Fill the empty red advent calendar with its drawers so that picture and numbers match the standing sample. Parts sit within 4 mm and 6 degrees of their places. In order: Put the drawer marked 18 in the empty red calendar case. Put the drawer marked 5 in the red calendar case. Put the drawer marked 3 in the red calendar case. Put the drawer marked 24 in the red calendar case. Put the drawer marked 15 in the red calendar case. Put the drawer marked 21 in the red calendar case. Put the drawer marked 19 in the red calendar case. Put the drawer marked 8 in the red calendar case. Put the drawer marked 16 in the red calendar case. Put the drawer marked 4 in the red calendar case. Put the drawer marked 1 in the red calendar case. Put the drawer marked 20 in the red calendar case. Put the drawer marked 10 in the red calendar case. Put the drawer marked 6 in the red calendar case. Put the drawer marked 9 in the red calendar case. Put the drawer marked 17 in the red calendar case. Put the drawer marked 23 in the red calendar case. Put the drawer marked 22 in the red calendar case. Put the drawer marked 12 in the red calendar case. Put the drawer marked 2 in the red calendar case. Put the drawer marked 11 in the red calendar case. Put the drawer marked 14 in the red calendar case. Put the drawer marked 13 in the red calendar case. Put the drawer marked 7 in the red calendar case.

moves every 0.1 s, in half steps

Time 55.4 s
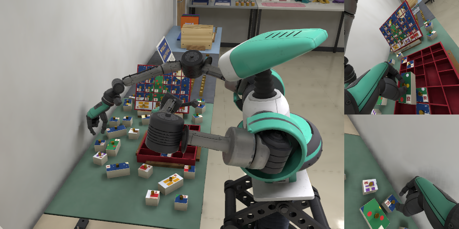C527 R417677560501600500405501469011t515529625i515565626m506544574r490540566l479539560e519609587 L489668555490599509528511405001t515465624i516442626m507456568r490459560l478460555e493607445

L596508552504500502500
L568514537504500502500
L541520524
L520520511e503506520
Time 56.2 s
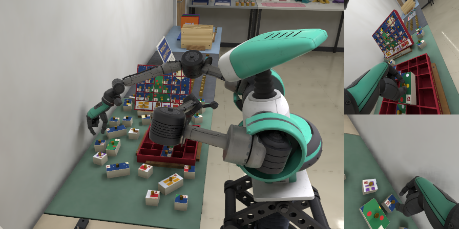C527 R417677560501600500405501468011t515529625i515565626m506544574r490540566l479539560e519609588 L508673565489599511528514405001t515465624i516442626m507456568r490459560l478460555e495610457

L500500500t502495499m500500499l500500499
hold
hold
R500500500 L500502500502498502500
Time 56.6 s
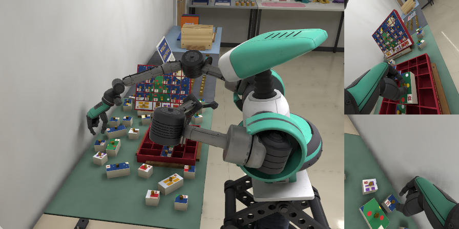C527 R417677560501600500405501468011t515529625i515565626m506544574r490540566l479539560e519609588 L508674565489599511528514405001t516466624i516443626m507456568r490459560l478460554e494611457

R500504500 L502506498504498502500
R500508498 L504508498506498500500
R500510498 L504508496504498500500
R502508500 L506506492t500494499
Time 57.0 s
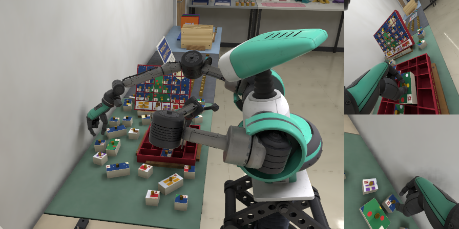C527 R417679560501600500405501468011t515529625i515565626m506544574r490540566l479539560e519610587 L509675565488598514529517406001t516466624i516443626m507456568r490459560l478460554e494613456

R502508500 L506506492
R502508500 L502508496
R500508500 L500510500
R500508500 L500510502
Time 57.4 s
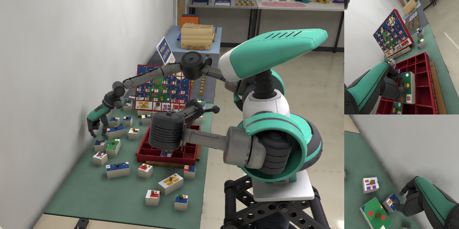C527 R418681560501600500405501468011t515529625i515565626m506544574r490540566l479539560e519611587 L509677564488598514529517406001t515465625i516442626m507456568r490459560l478460554e494614456

R500508500 L500510502498500498500
R500508500 L498510502496500496500
R500508500 L496510502494500496500
R502508498 L496510502494500496500
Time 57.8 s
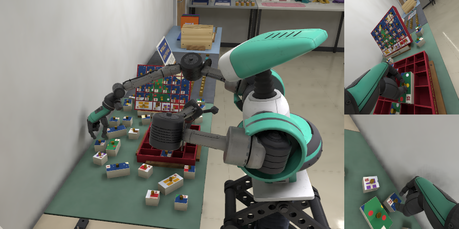C527 R417683560501600500405501468011t515529625i515565626m506544574r490540566l479539560e519612587 L509679565490599512529514405001t515464625i516442626m507456568r490459560l478460554e494615457

R502508498 L496510502494500494500
R500508500 L498510504496500494500
R500508500 L498510504496500496500
R500508498 L498510502496500496500
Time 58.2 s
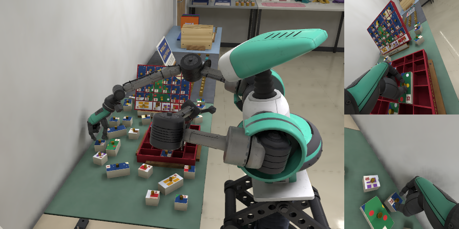C527 R417685560501600500405501468011t515529625i515565626m506544574r490540566l479539560e519613587 L508682566494599508530510405001t515465625i516442626m507456568r490459560l478460554e494615459

R500508500 L498510502496500496500e502498506
R500508500 L498510502496500496500e502500508
R502508500e498498496 L498508504496500496500e500508504
R502508500 L498508504496500496500e502514508
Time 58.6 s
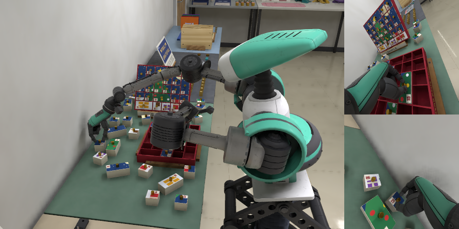C527 R417687560501600500405501468011t515529625i515565626m506544574r490540566l479539560e518614587 L508684566497600505530506405001t515465625i516442626m507456568r490459560l478460554e495616460

L498506502e502510506
Le500506502
R500500500
hold
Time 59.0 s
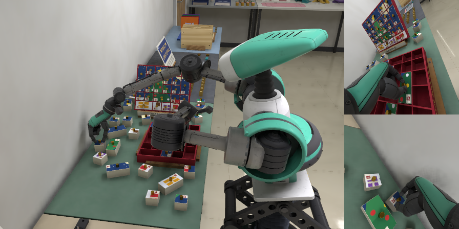C527 R418687560501600500405501468011t515529625i515565626m506544574r490540566l479539560e518614587 L508685566498600504530505405001t515465625i516442626m507456568r490459560l478460554e495617460

Rt500503500i500497500 Lt500496499
Rt500506500i501493500 L500502498498500500500t500498499i500502499
Rt500506500 Lt500501500i500499500
Rt500506500i501493500 Li500499500
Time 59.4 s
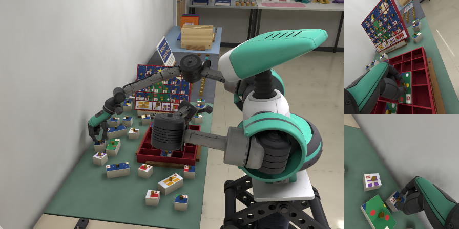C527 R418687560501600500405501468005t515533625i516560626m506544574r490540566l479539560e518614587 L508685566498600503530504405001t515465624i516441626m507456568r490459560l478460554e495617461

Rt500506500i501493500 L500500500t500502500i500498500
Rt500504498i500495498m500500499l500500499 Lt500503500i500498500
Rt501505498i501494497m500500497r500500498l500500497 Lt500505500i499495500
Rr500500497 Lm500500502r500500502l500501502
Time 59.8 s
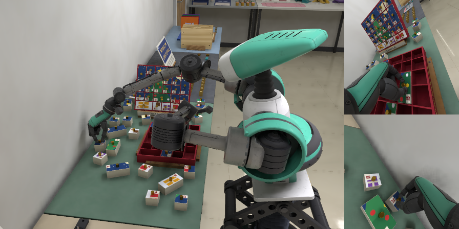C527 R418687560501600500405501468002t515534625i516557626m506544573r490540565l479539558e518614587 L508685566498600503530504405006t515468624i516438626m507456568r490459560l478460554e495617461

Ri501495498m500500497l501500497 Lt500504500r500502503l501502503
Rm500500497r500500497l500501498 Li500499500m500500502r500502503
R500498498 Lm500500502r500500502l500500502
R500488498m500500497r499501498l500501499 L500488500m500500502r500500502l500500502e498508496
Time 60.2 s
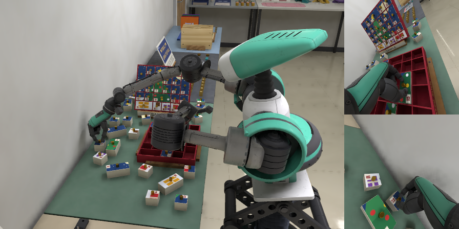C527 R418687560501600500405501468002t515534625i516558626m506544570r491540562l479540555e518614587 L508685566498600503530504405011t515471624i515435626m507456570r491461563l479462557e495617461

R500474500 L500470498t500499500m500500502e496514490
R500454500 L501454488m500500502r499500502l500500502
R502440500 L497446472m499500502
R512436499500502500500 L491456444
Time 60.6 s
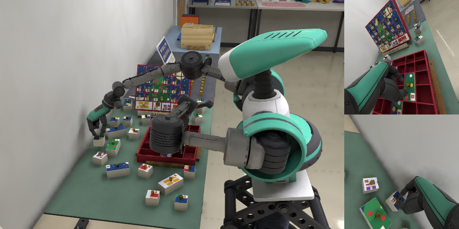C527 R417679560501600500405501468002t515534625i516558626m506544568r490541561l478541555e519609588 L507676563498600504530504405010t515471624i515435626m506456573r490460566l478461560e494617456

R526442495500502498500 L486476413498500498500m500500502
R552460490504504494500e535462534 L483490391m500500501
R579480487506506492500e548472550 L481496381498500500500e501490380
R597492482506508492500e556480555 L481498377496500500500e514488376
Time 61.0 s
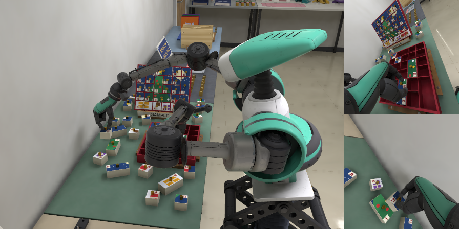C527 R428670559504600503404504472002t515534625i516558626m506544568r490541561l478541555e527602595 L503673541498600503530504405010t515471624i515435626m506456574r490460566l478461560e492614434

R607496481506510492500e558488553 L481498377e526492375
R611498481506510490500 L482502375496500498500e538498374
R611500481506508490500 L482504375e552502376
R605502481506508490500e546502536 L481506383e561504385
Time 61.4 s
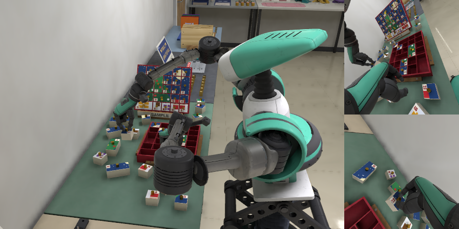C527 R449670556508599507403509478002t515534625i516558626m506544568r490541561l478541555e539598605 L500673518499600502530502405010t515471624i515435626m506456574r490460566l478461560e500614406

R597506482506508490500e535516530 L485510393496500498500
R573516487504506492500e523512519 L488510419
R546524492502504494500e512504509 L490508448
R524526497 L493506474
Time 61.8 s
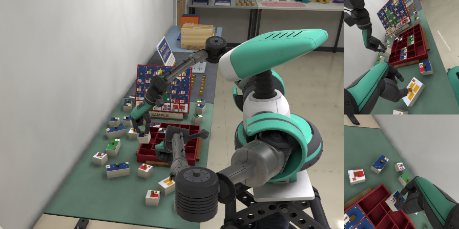C527 R467672553513599510402514483002t515534625i516558626m506544568r490541561l478541555e545600610 L497675498499600500531501405010t515471624i515435626m506456574r490460566l478461560e512616390

R508520498
R500512500
R500506500500500498500
hold
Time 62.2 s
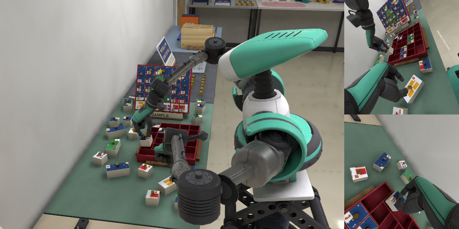C527 R469675552515598510403516484002t515534625i516558626m506544568r490541561l478541555e544601610 L496675496499600500530500405010t515471624i515435626m506456574r490460566l478461560e513616389

hold
R500498500
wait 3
R500504500500498498500 L502504500
R502508500502496496500 L500508500
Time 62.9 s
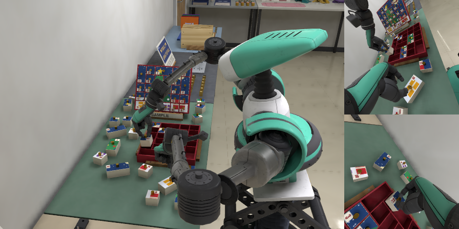C527 R469676552516598510403517484002t515534625i516558626m506544568r490541561l478541555e544601610 L496676496499600500531500405010t515471624i515435626m506456574r490460566l478461560e513616389

R500510500502496494500 L500510500
R496508498 L500508500
R492504494500498500500 L500508500
R494504496 L500508500
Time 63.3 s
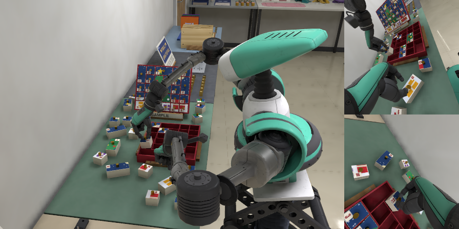C527 R468678552518598512404520482002t515534625i516558626m506544568r490541561l478541555e542601609 L496678496499600500530500405010t515471624i515435626m506456574r490460566l478461560e512617389

R500508498 L500510500502500502500
R502510500 L500510500
R502512502 L500510500
R502512502498500504500 L500508500
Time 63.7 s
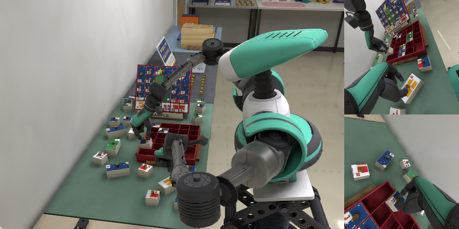C527 R468680552518598512404519481002t515534625i516557626m506544568r490541561l478541555e542602609 L496680496498600500530501405010t515471624i515435626m506456574r490460566l478461560e513618389

R504510502496500506500 L500508500
R506508504494500508500 L500510500
R504510504494500508500t500506498i500496499e515524517 L500510500
R504512502496500508500e515522517 L500510500
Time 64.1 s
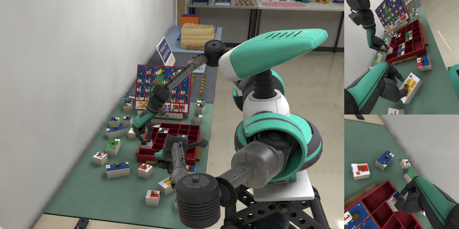C527 R469682552513599508403514481002t515534625i516557626m506544568r490541561l478541555e545605611 L496682496498600500530501405010t515471624i515435626m506456574r490460566l478461560e512619389

R504512504496502506500e514520511 L500508500
R504510504496500506500 L500508498
R504510502496500506500 L500510500
R504512502496500506500 L500510500
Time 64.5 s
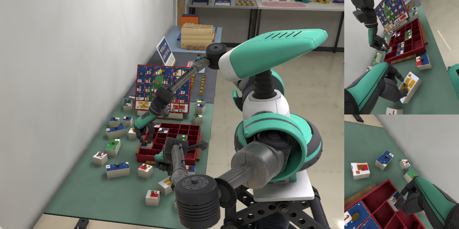C527 R470684553508600504402509481002t515534624i516558626m506544568r490541561l478541555e548609614 L496684496499600500531501405010t515471624i515435626m506456574r490460566l478461560e512620390

R504512504496500508500 L502510500
R504510504496500508500 L502508500
R502506502496500504500 L500504500
hold
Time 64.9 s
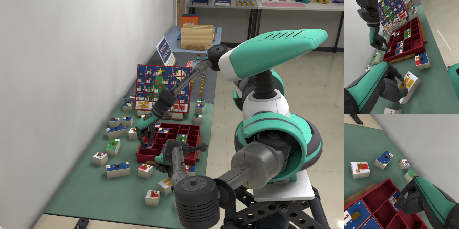C527 R470686553503600501402503480001t515535624i516558626m506544568r490541561l478541555e550611615 L496686496498600500530501405010t515471624i515435626m506456574r490460566l478461560e512621390

L500500500
hold
Rt501504499i501496499 Lt500498500i500504500
Rt500502500i500499500 Lt500495500i500506500
Rt500499500i500501500 Li501507500
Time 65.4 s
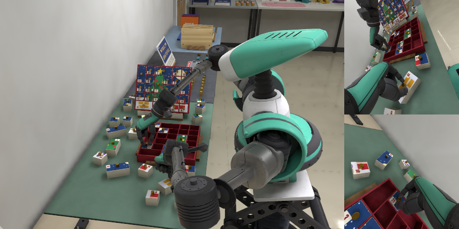C527 R470686553503600501402504480002t515534625i516558626m506544568r490541561l478541555e550611615 L496686496499600500530501405006t515469624i515438626m506456574r490460566l478461560e512621390

Rt500499500i500502500 Lt500495500i501507500
Rt500498500i500502500 Lt500496500i501507500
Rt500498500i499503500 Lt500498499i500504498
Rt500496500i499507500m500500501r500500501 Lt501495498i501506497m500500498r500499498l501499498
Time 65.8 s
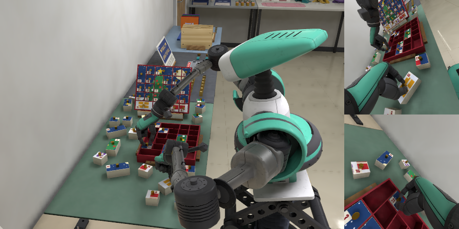C527 R470686553504600501402504480006t515531625i516559625m506544568r490541561l478541555e550611615 L496686496498600500530501405002t515467625i516443626m506456574r490460566l478461560e512621390

Rt500498500i499508500m500500502r500500502l500499502 Lm500500497r500500497
Ri499507500m500500502r500499503l501498503 Lt500492498i501507498m500500497l501500497
Ri499505500m500500502r500499503 Lt500493499m500500497r500500497l500500498
R500498500m500500502r500500502l500500502 L500498500
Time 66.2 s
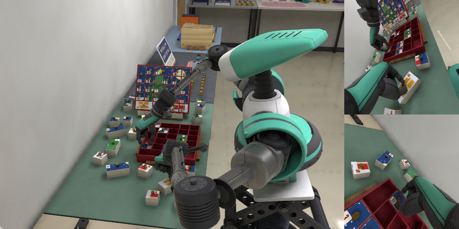C527 R470686553504600501402504480010t515530625i515566625m506544570r490540564l479539558e550611615 L496686496499600500531501405001t515466624i516443626m506456571r490460563l479461557e512621390

R500486500m500500502r500500502 L500486500m500500497r500499498l500499498
R500468500i499500500m500500502l500500502 L500472500
R496452510500502500500i500498500m500500502r500500501 L500454500
R489446524500506500500i500497500 L502440500
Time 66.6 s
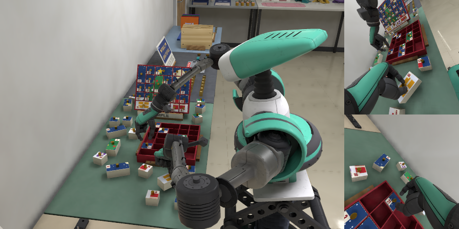C527 R469679555504600501402504482011t515530625i515566625m506544573r490540566l478539560e552609616 L496679496498600501531501405001t515466625i516443626m506456568r490459561l478460555e513619389

R476458545500510502500m500500502 L504436506498508500500e500466502
R465478569500514502500 L505444512498518500500
R456494584500518502500m500499501e508500504 L509462522498534500500
R452502590500522502500e502502502 L513482533496550498500
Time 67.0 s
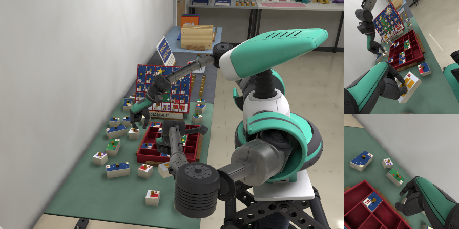C527 R461675570502600500400502493010t515530625i515565625m507544574r490540566l478539560e555609617 L498669499498600499512499401001t515466625i516443626m506456568r490459561l478460555e511613391

R454506588500522502500e498502502 L516492541496562500500
R458512580500518502500e494504498 L518498543496568500500
R467506561500514502500 L520498545496570502500
R480506537500508502500 L522500545498570502500
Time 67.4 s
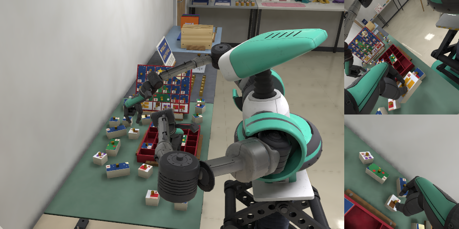C527 R453677585502600499400502506009t515529625i515564625m507543574r490540566l478539560e554609617 L502668509496600496462495407001t515466625i516443626m506456568r490459561l478460555e502614404

R493504518502504502500 L522500543498570502500
L520500543498570504500
L520500545498570504500e470508591
L522500545498570504500e478504593
